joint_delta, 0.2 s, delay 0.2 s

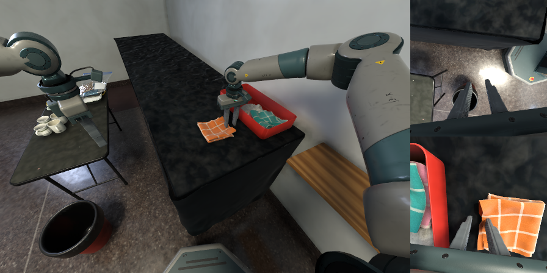R joints 105 27 -119 84 -76 71 38, 690 -191 26, 1 -4 -100, -23 97 -4, 34. L joints 129 54 -123 119 109 -80 4, 506 309 161, 0 0 -100, -80 -60 0, 34. Torso joints 546. Base. Head -6 46. Camera 136 -7 522, 69 -7 -72, -10 -100 0

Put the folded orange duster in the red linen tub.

R545501520501528550494500 B500500500
